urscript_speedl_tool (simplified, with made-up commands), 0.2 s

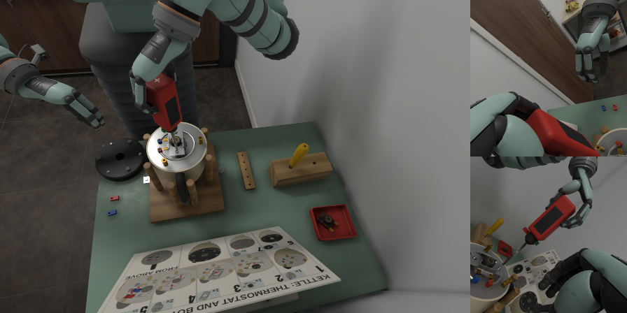R -261 386 289, 39 91 -16, 83 -42 -36, 19, tips 12 23 105, 18 55 106, 3 55 105. L -109 304 287, 1 100 2, 62 -2 78, 36, tips 13 -12 105, 17 -60 105, 3 -60 105. Base. Camera 693, 7 87 50, 100 -8 0

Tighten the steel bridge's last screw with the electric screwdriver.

right: speedl(in_tool([0.000, 0.000, 0.000, 0.00, 0.00, 0.00]), a=5)
right: rq_move(194)
right: set_thumb([0.000, 0.000, 0.000])
right: set_index([0.000, 0.000, 0.000])
right: set_middle([0.000, 0.000, 0.000])
left: speedl(in_tool([-0.004, -0.006, 0.007, 0.00, 0.00, 0.00]), a=5)
left: rq_move(191)
left: set_thumb([0.000, 0.000, 0.000])
left: set_index([0.000, 0.000, 0.000])
left: set_middle([0.000, 0.000, 0.000])
set_base([0.000, 0.000, 0.00])
